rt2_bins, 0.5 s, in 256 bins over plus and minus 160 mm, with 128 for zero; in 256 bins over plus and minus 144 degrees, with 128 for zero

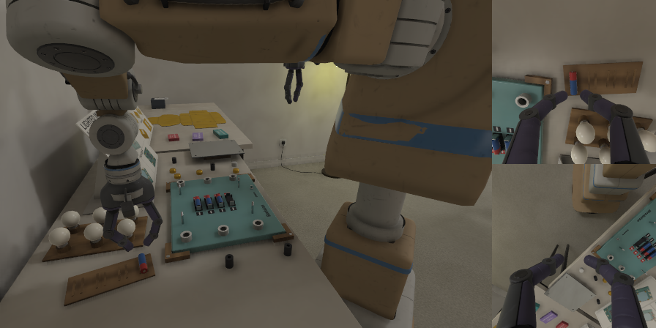R 341 -225 290, 0 0 -100, 0 100 0, 29, tips 0 -23 146, 0 23 147. L 395 382 69, 0 0 -100, 50 87 0, 18, tips 0 17 146, 0 -17 147. Base. Camera -23 611 425, 51 -77 -39, -83 -56 1

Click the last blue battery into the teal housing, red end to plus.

0 128 128 128 128 128 128 196 128 128 128 128 128 128 129 127 123 128 128 128 212 128 131 128 128 126 128 128 128 128
